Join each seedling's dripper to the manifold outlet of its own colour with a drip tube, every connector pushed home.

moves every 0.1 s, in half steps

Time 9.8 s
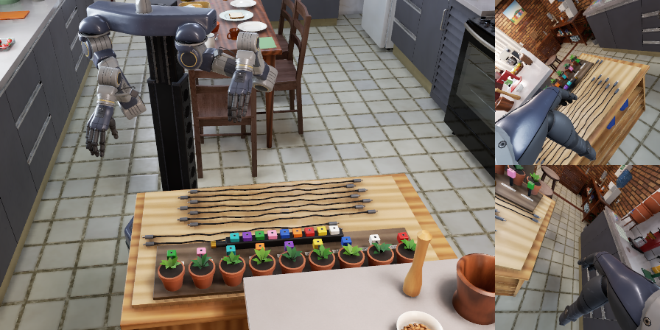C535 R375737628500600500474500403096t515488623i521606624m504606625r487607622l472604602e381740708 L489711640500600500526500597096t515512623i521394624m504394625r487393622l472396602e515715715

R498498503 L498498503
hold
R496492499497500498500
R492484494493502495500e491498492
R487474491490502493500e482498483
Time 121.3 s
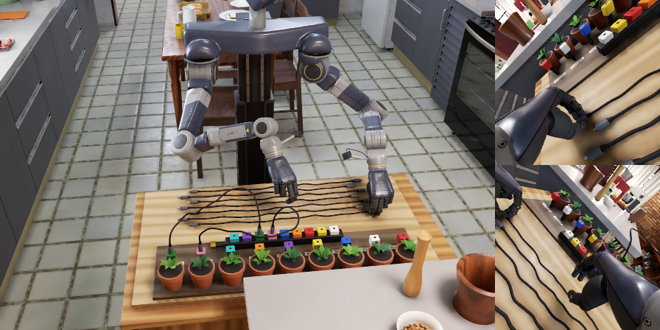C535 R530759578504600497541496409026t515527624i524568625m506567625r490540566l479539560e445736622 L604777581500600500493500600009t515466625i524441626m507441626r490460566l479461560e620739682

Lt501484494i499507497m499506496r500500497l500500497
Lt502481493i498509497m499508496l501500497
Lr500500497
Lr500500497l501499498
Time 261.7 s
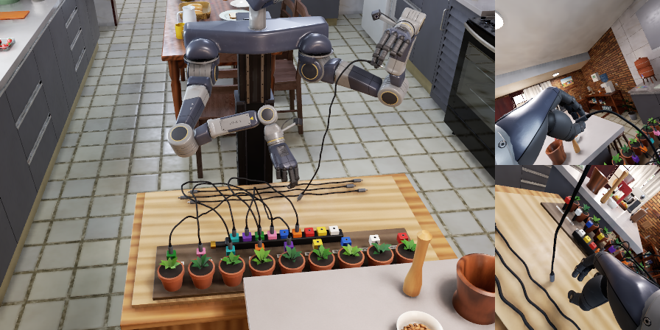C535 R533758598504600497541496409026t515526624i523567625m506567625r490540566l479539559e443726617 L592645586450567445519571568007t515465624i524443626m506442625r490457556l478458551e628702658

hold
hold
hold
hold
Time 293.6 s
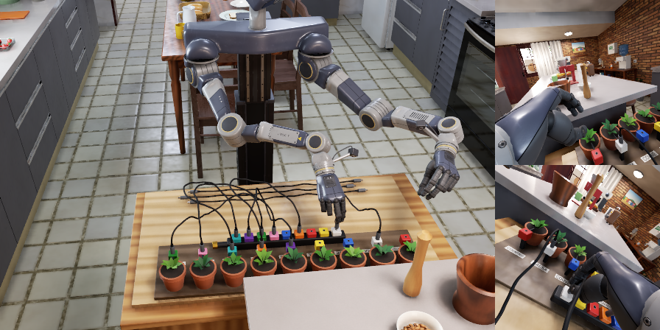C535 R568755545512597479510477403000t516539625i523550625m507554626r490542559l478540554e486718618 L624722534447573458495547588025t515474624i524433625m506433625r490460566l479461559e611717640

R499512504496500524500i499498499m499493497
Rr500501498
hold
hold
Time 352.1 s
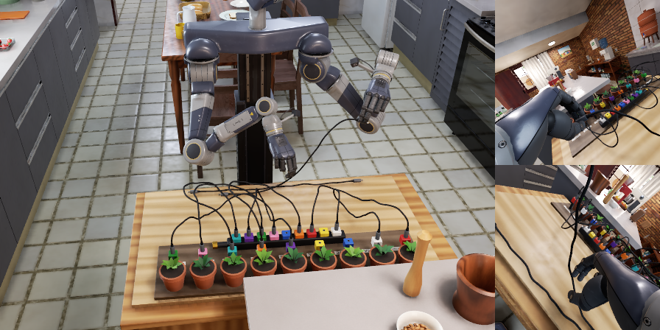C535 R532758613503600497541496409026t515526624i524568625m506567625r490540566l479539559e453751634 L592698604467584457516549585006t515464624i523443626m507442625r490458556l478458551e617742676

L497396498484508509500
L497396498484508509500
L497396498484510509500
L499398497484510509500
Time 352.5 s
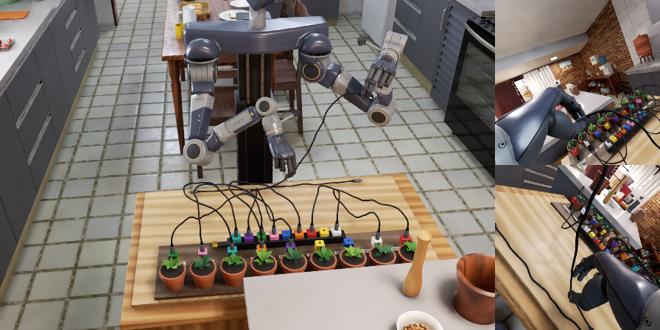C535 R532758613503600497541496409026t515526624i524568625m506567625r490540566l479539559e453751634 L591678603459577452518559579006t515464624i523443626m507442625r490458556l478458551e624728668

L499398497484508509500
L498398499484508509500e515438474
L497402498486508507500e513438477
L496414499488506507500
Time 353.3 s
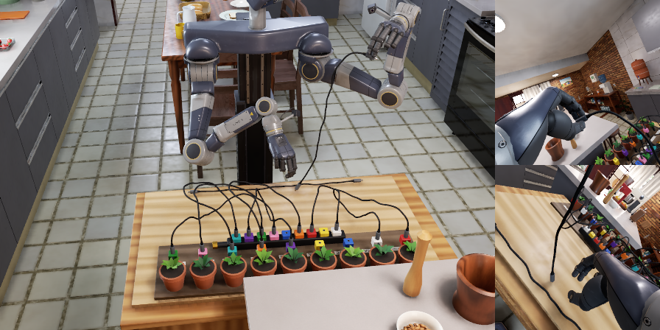C535 R532758613503600497541496409026t515526624i524568625m506567625r490540566l479539559e453751634 L591645601449567445519571568006t514464624i523443626m507442625r490458556l478458551e628706660

L496496502
hold
hold
hold
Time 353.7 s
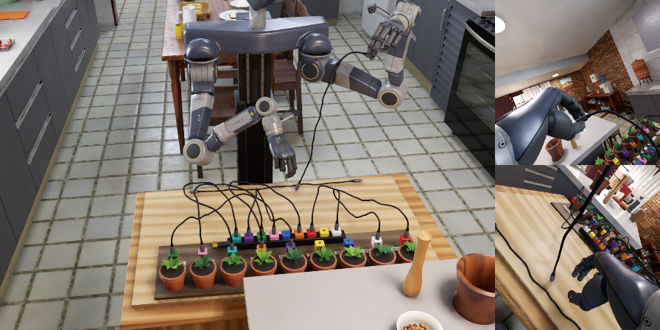C535 R532758613503600497541496409026t515526624i524568625m506567625r490540566l479539559e453751634 L591645601449566445519571568006t514464624i523443626m507442625r490458556l478458551e628705659

hold
hold
hold
hold
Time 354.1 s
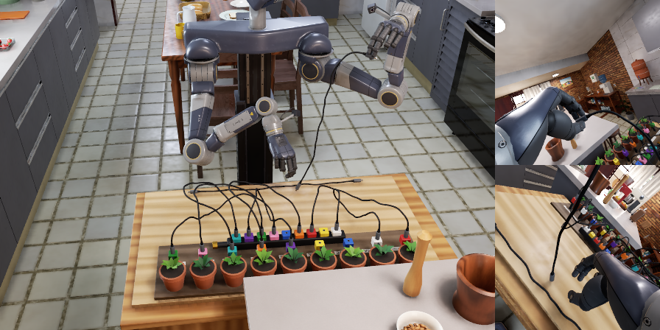C535 R532758613503600497541496409026t515526624i524568625m506567625r490540566l479539559e453751634 L591645601449566445519571568006t514464624i523443626m507442625r490458556l478458551e628706659

hold
hold
hold
hold
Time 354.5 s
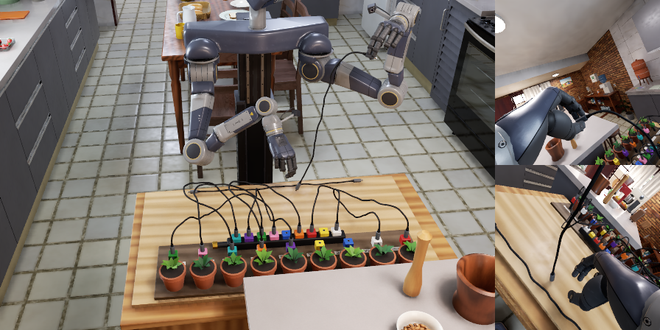C535 R532758613503600497541496409026t515526624i524568625m506567625r490540566l479539559e453751634 L591645601449566445519571568006t514464624i523443626m507442625r490458556l478458551e628706659

R503508502
R512518501501500498500
R523530499
R528538498501500498500
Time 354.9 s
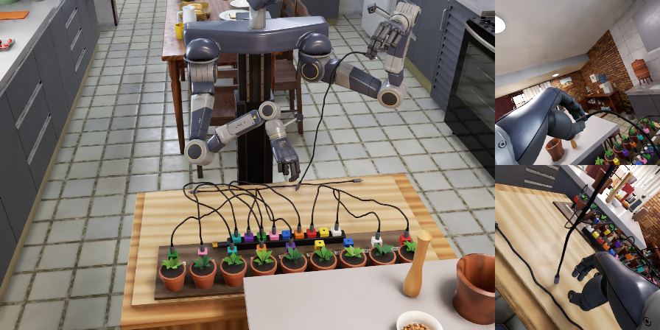C535 R535762613504600497541496409026t515526624i524568625m506567625r490540566l479539559e454752636 L591645601449567445519571568006t514464624i523443626m507442625r490458556l478458551e628706659

R523532499
R514522500501502498500
R506510502
hold
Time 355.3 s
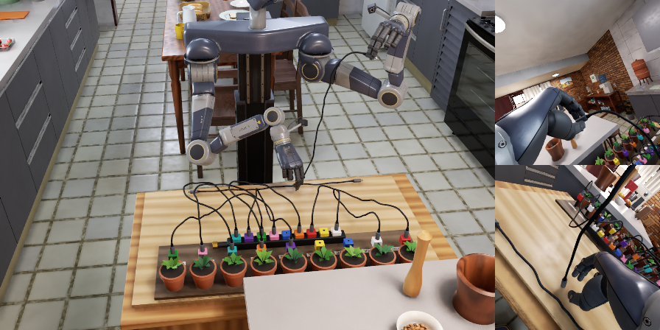C535 R539768612505600498540497408026t515526624i524568625m506567625r490540566l479539559e456753637 L591645601449567445519571568006t514464624i523443626m507442625r490458556l478458551e628706659

hold
R503500502
R508502503i500501500e506494492
R514502505t500505499i500499500m500498499r500500499e511492488
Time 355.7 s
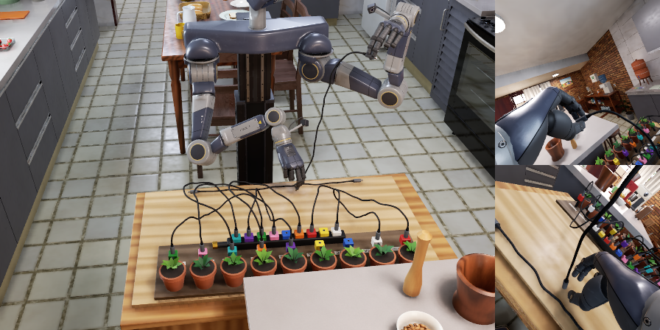C535 R541768613505600498540496408026t515526624i524568625m506567625r490540566l479539559e456752636 L591645601449567445519571568006t514464624i523443626m507442625r490458556l478458551e628706659

R520504506503500499500t500502500i500498500m500498500r501500500
R520506509t500503500i500499500m500499500
R517504507t500499500i500498500r500500501
R511500505t500502500i500499500m500499500r499500500
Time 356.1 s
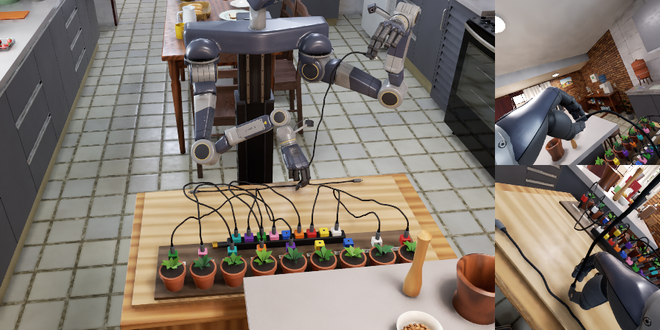C535 R545769614505600500540498408022t515529624i524566625m506566625r490540566l479539559e460751635 L591645601449566445519571568006t514464624i523443626m507442625r490458556l478458551e628706659

R505500506t500499500
Rt500503500
Rt500499500
Rt500502500i500497500m500496500
Rt500503500i500496500
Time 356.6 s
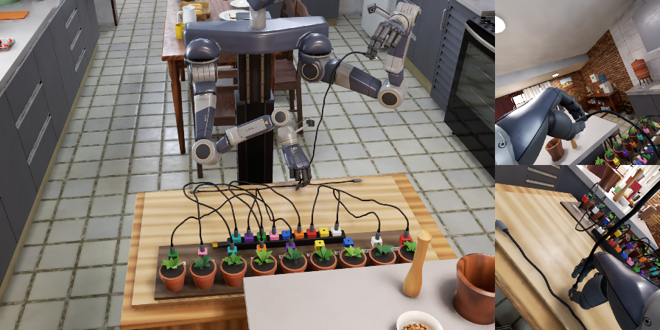C535 R546769614505600500540498408019t515530624i524565625m506564625r490540566l479539559e460751635 L591645601449567445519571568006t514464624i523443626m507442625r490458556l478458551e628706659

Ri500496500m500495500
Rt500503500i500496500m500495500
Rt500503500i500496500m500495500
Rt500503500i500496500m500495500
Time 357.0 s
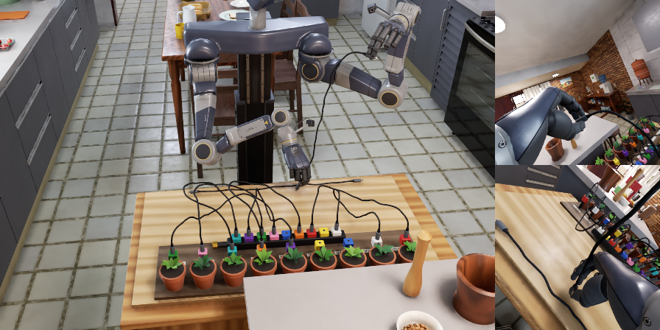C535 R546769614505600500540498408011t515534624i524560625m506558625r490540566l479539559e460751635 L591645601449566445519571568006t514464624i523443626m507442625r490458556l478458551e628706659

Rt500503500i500496500m500495500
Rt500503500i500495500m500495500
Rt500499500i500495500m500501500
Ri500495500 Lt503483494i499509496r500499500
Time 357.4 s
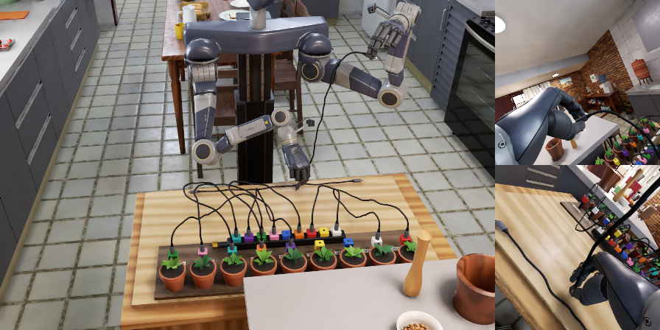C535 R546769614505600500540498408004t516535625i524554625m507554626r490540566l479539559e460751635 L591645601449566445519571568006t514464624i523443626m507442625r490458556l478458551e628706659

Ri500495500
Ri500495499
Rt500502500i499499500m500499500
Rt500507499i499498499m500496499r500501499l500501499
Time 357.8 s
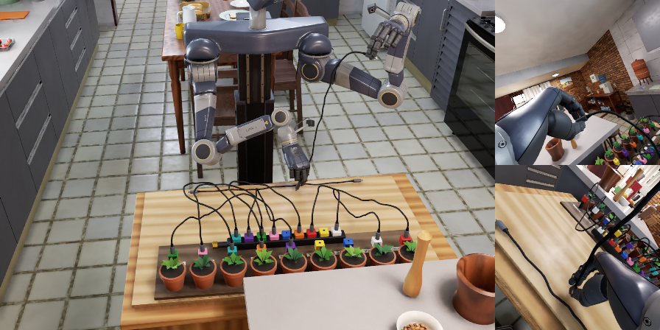C535 R546769614505600500540498408003t515534624i524549625m506556625r490540566l479539559e460751635 L591645601449567445519571568006t515464624i524443625m507442625r490457556l478458551e628706659

R499498502t500508498i499498499m500496498r500500497l501500497
Rt500506499m500497499l501500497
Rm499497499r500500497
Rr500500497l500501498
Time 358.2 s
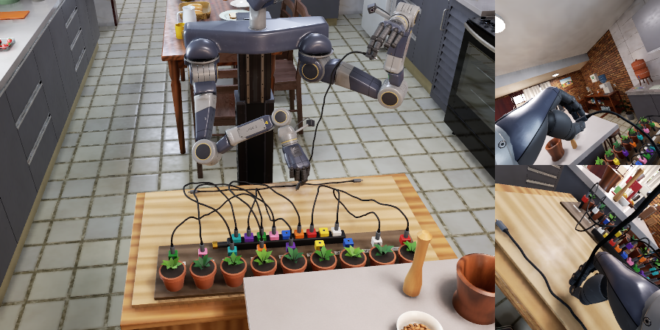C535 R546769614505600500540498408000t516537625i523549625m507554625r490540563l479539556e461751635 L591645601449567445519571568006t515464624i524443625m507442625r490457556l478458551e628706659

Rr500501498
Rt500506498m500496499r500501498l500501498
Ri500498500
Rr500501498
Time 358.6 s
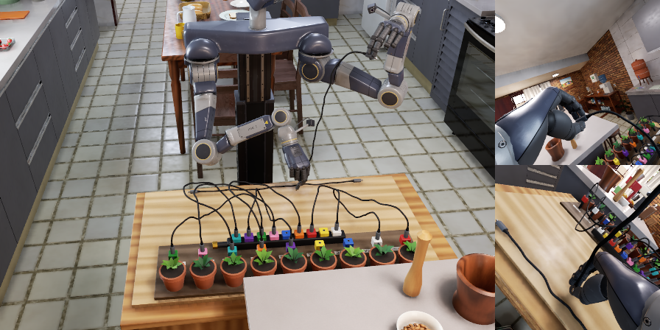C535 R546769614505600500540498408000t516537625i523549625m506554626r490541560l479540554e461751635 L591645601449566445519571568006t515464624i524443625m507442625r490457556l478458551e628706659

Ri499497499
R496496502t500507498m500496498r500501499 L501506503502500501500
R496486502 L507518505505502503500
R494470498498500499500 L518540505509504504500
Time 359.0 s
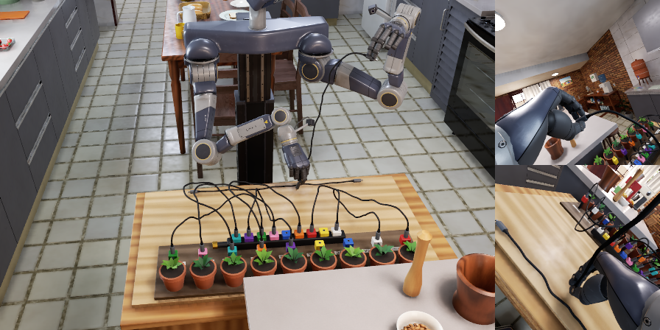C535 R545769614505600500540498408000t516537625i523548625m506554626r490541559l479540554e461751634 L592646601449567446518570569006t515464624i524443625m507442625r490457556l478458551e628707660

R486454495495500497500r500501499l500501499 L533564505514506505500t504482494i498508497
R474440492489498495500 L542580507520506506500
R459430486484498492500t500508498e472490488 L543588508522508507500e495550525
R448426484482498488500e461492490 L540590508522508507500e494548527
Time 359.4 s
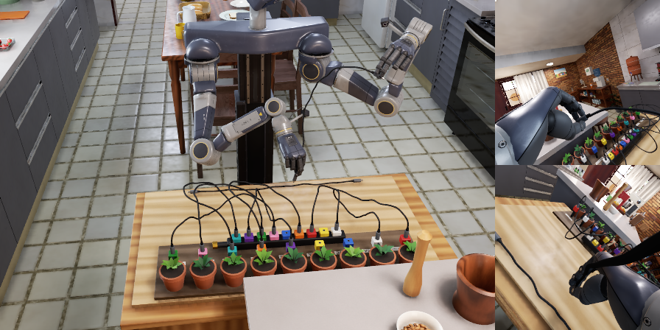C535 R541756612509599492540489409000t516537625i523547625m507554626r490542558l478541553e458749632 L601664602443571458519561577006t515464625i524443625m507442625r490457556l478458551e627718664

R444426483480498486500e457494495 L539592507523508506500e491544523
R447424481479498488500m499495498r500500499e462492496 L531594504523508506500e488542518
R455422481479498488500e470486491 L524596504523508509500e483544518
R466418482479498488500e480482484 L517600504524508507500e484542520
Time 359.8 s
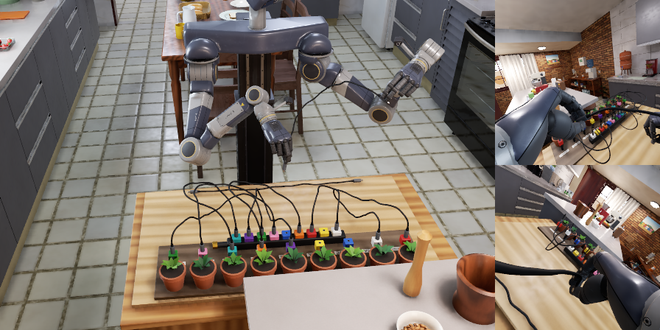C535 R530739607519596477540471413000t516537625i523548625m506554626r490542558l478541553e450747631 L608685604436572474520548585006t515464625i524443625m507442625r490457556l478458551e624728669

R475414483479498488500e490474476 L512600503524508507500e490534532
R481412485480498486500e495470472 L508600503524508507500e492530536
R483410486480498486500e496468471 L502600504524508507500e492526536
R488410485479498488500e500464471 L493600503523508509500e488528528
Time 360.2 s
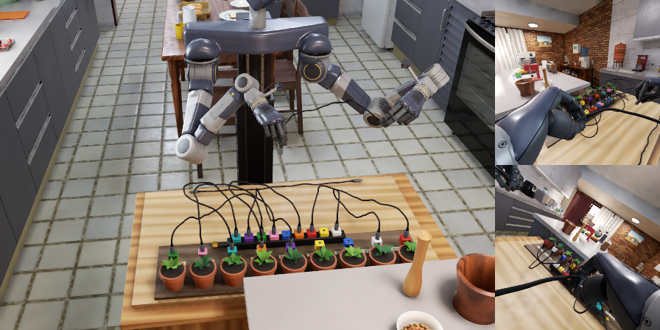C535 R526720602528589463538455419000t516537625i523548625m506554626r490542557l478541553e448741625 L610708605431572492524533591006t515464625i524443625m507442625r490457556l478458551e622735676

R496410485479498488500e506462470 L483600500522508507500e480532515
R503412485480498486500e510462471 L476600500523510506500
R512412486480498486500e516458470 L471600500524508507500
R518412488480498486500e520454470 L467598499523508506500
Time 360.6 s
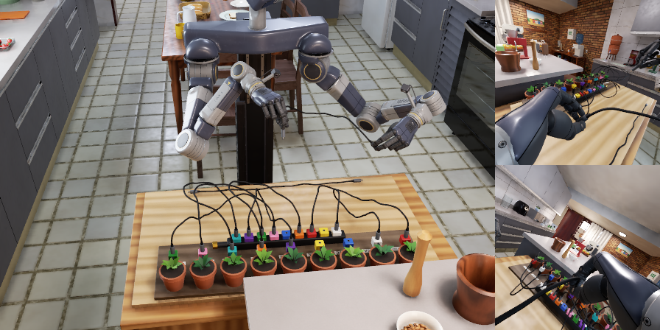C535 R528700598536579451534440428000t516537625i523548625m506554626r490542557l478541553e451732618 L605730605426567509528518594006t515464625i524443625m507442625r490457556l478458551e617743679

R522414489480498486500e522456474 L461594500520508506500
R525414488479498488500e525456478 L453590502517506507500
R530416489481500489500e529454479 L444586501514504505500
R536418490485500490500e533450479 L438582499511504502500
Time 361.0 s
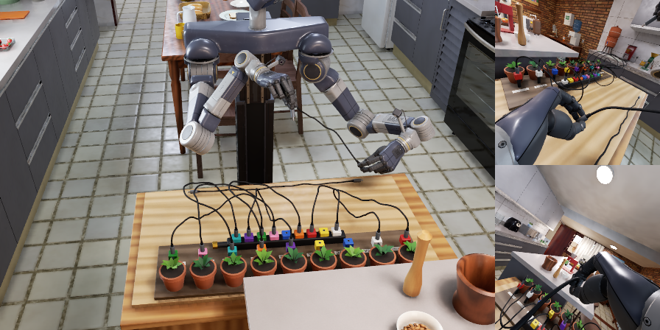C535 R534681595543568441529427438000t516537625i523548625m506554626r490542557l478541553e456721613 L596750605424561521532507594006t515464625i524443625m507442625r490457556l478458551e609750680

R543422490488498492500 L435580499511504502500
R547424491490498493500 L440576500511504502500
R550424491492500494500 L450568500509502501500
R549426492492500494500 L466554501504500501500
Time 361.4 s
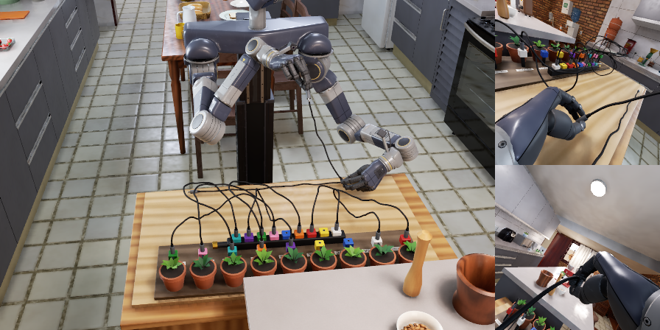C535 R543666592547562437527422443000t516537625i523548625m506554626r490542557l478541553e467709609 L584765605423558528535501594006t515464625i524443625m507442625r490457556l478458551e600757682

R545430494492500494500 L482540502
R535444495492498494500e524460500 L492526502
R522462496 L497516501
R508476498497500498500 L497508501t501491497i499504498m499504498
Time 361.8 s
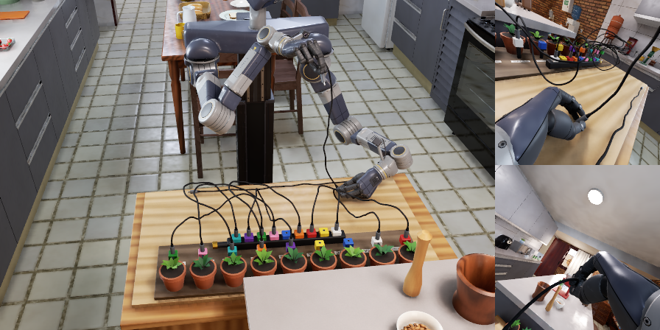C535 R553652590549557434524419447000t516537625i523548625m506554626r490542557l478541553e473700609 L581774605423557528535500594006t515464625i524443625m507443625r490457556l478458551e598758682

R502482501 Lt499500500i500501500m500501500
R498488503 L499496502499502497500t500502500i500499500m500498500
L502490501498502492500t500502500i500497500m500497500
L503486499494502484500t500502500m500497500r500501501l500501501
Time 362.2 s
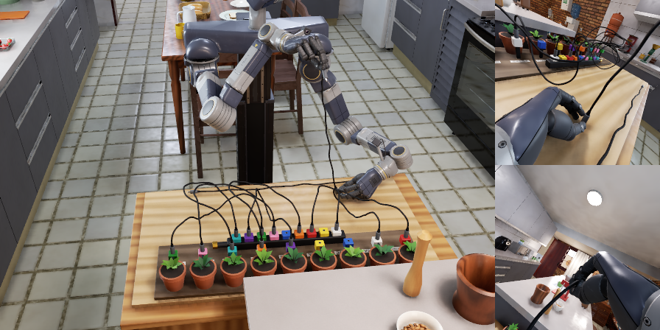C535 R554650590549557434524418448000t515537625i523548625m506554626r490542557l478541553e474698609 L581774605425559529535500594010t515466625i524441625m506441625r490457556l478458551e598758682

L505482496490502476500t500507500i500492500m500493500r500500503
L506478495487502469500t500507499m500493500r500501504l501502505
L505478496486502467500i500495500r500503504l501501504e515492506
L501482498488502465500t500502500r500502505
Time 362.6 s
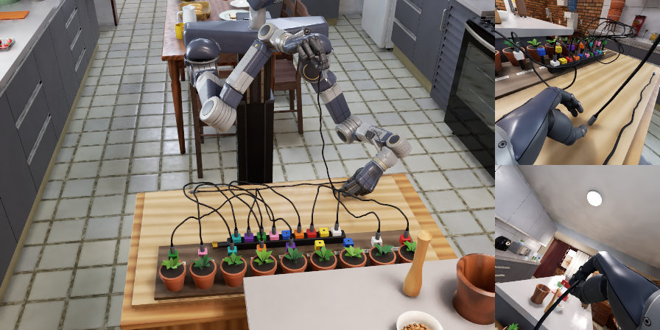C535 R554650590549556434524418448000t515537625i523548625m506554626r490542557l478541553e474698609 L583771603437574525537500593023t515472624i524434625m506434625r490458560l478460554e600757683

L499486502488502465500r500500504l500500502
L494490501486502467500r500499503
L493492503486504467500r500500502l500500502
L493494503486504467500r500500502
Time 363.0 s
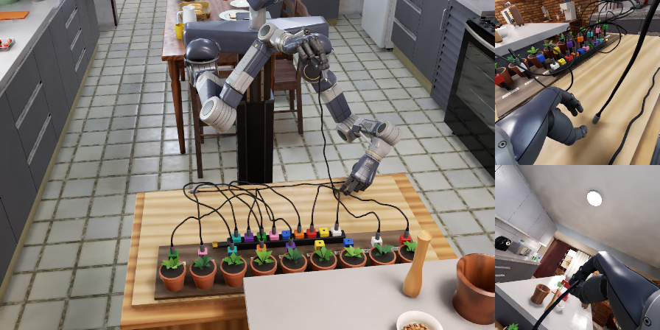C535 R554650590549556434524418448000t515537625i523548625m506554626r490542557l478541553e474698609 L584769603459589518538499592025t515474625i524433625m506433625r490459564l478460557e600757684

L492494502488502465500l501500502
L492494502486502467500r500500501
L493494503488504468500
L493494503489502473500l500500501
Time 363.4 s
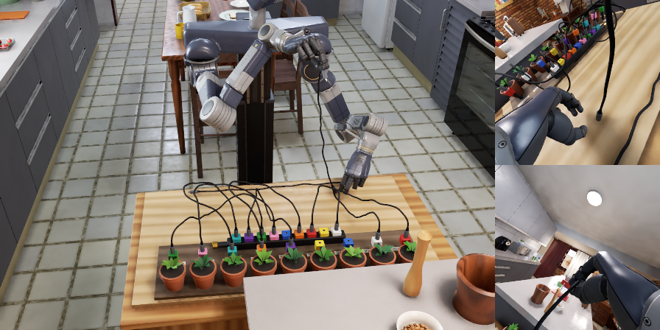C535 R554650590549556434524418448000t515537625i523548625m506554626r490542557l478541553e474698609 L584768603487599508540498592025t515473625i524433625m506433625r490459566l479461559e599758686

L493494503492502480500
L496496502495502489500
L499498502498500496500
hold
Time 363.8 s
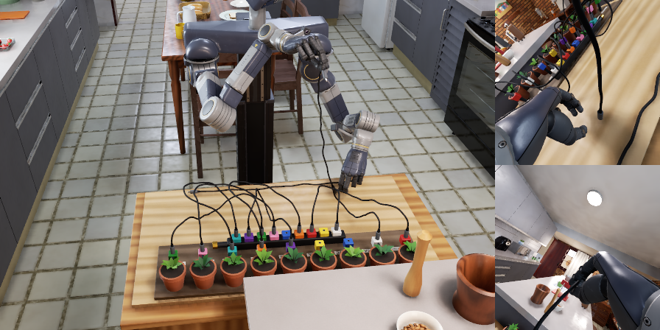C535 R554650590549556434524418448000t515537625i523548625m506554626r490542557l478541553e474698609 L584768602496600504541498591025t515473625i524433625m506433625r490459566l478461560e598759687

hold
L496498502
hold
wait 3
L492500504498506499500
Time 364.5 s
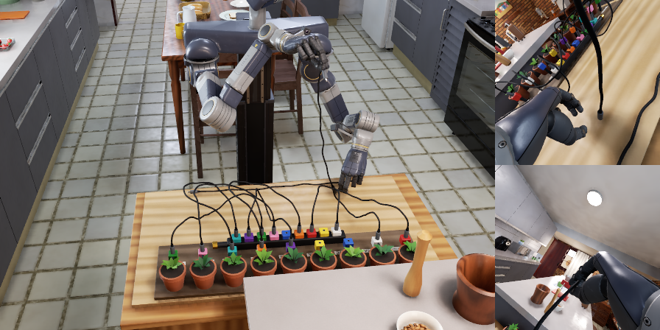C535 R554650590549556434524418448000t515537625i523548625m506554626r490542557l478541553e474698609 L584768602496600504541498591025t515473625i524433625m506433625r490459566l478461560e598759687

R495498504 L486500507497510498500
L478498511496518495500e502500504
L471498514496524495500e504498505
L475498512495520497500e501500503
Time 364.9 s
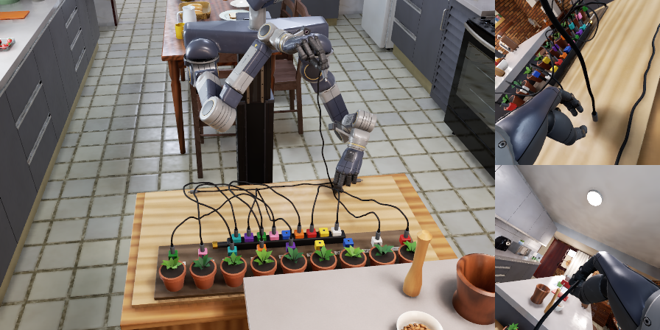C535 R554650590549556434524418448000t515537625i523548625m506554626r490542557l478541553e474698609 L580768604499600502552499586025t515473625i524433625m506433625r490459566l478461560e597759688

L482498509497514498500
L489498505
hold
hold
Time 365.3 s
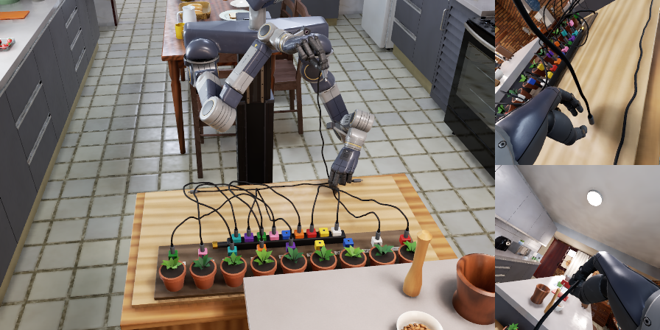C535 R554650590549556434524418448000t515537625i523548625m506554626r490542557l478541553e474698609 L577768605500600500557500582025t515473625i524433625m506433625r490459566l478461560e597759688

hold
hold
L497500505498504503500
L494500505497510508500
L492502509497518515500
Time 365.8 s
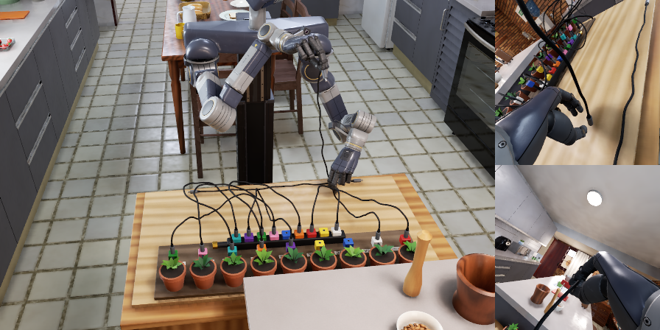C535 R554650590549556434524418448000t515537625i523548625m506554626r490542557l478541553e474698609 L576768605496600499561503579025t515473625i524433625m506433625r490459566l478461560e596760688

L488504511495522518500t500498500
L484504513494518515500t500499500i500501500m500501500
L483502515498514511500t500499500i500499500m500499500
L487502513t500495499i500502500m500502500r500500499l500500499
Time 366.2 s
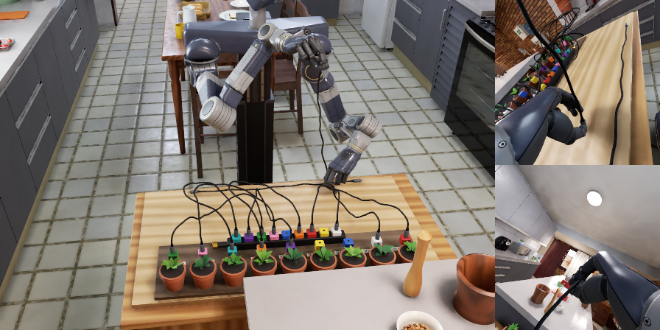C535 R554650590549556434524418448000t515537625i523548625m506554626r490542557l478541553e474698609 L573769608486599498570512571024t515472624i524433625m506433625r490459566l478461560e594761690

L489500509t500499500r500501500l501500500
L494500505500500500500t500496499r500500499
Lt500502500r500500501
hold
Lt500498500i500503500m500504500
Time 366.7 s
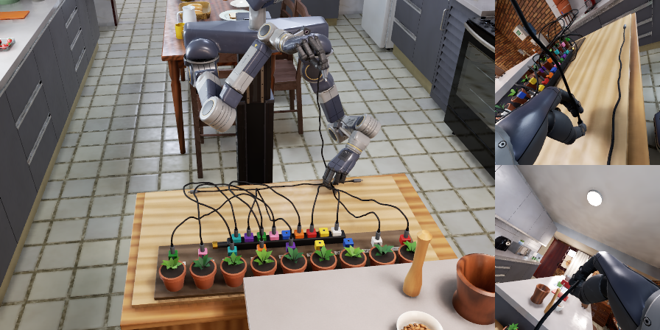C535 R554650590549556434524418448000t515537625i523548625m506554626r490542557l478541553e474698609 L573769609485599498570512570020t515471624i524435625m506435625r490460566l479461559e593761691

Li500504500
Lt500496500i500504500m500505500
Lt500497500i500504500m500505500
L498498503t500497500i500504500m500505500
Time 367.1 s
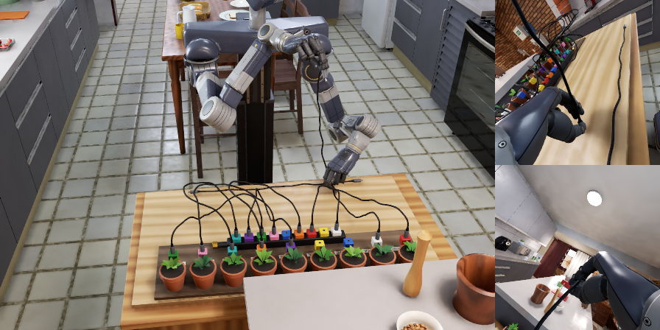C535 R554650590549556434524418448000t515537625i523548625m506554626r490542557l478541553e474698609 L573769609485599498570512570011t515467624i524440625m506441625r490460567l479461560e593761691

Lt500497500i500505500m500505500
Lt500497500i500505500m500505500
Lt500497500i500505500m500505500
Lt500497500i500505500m500504500
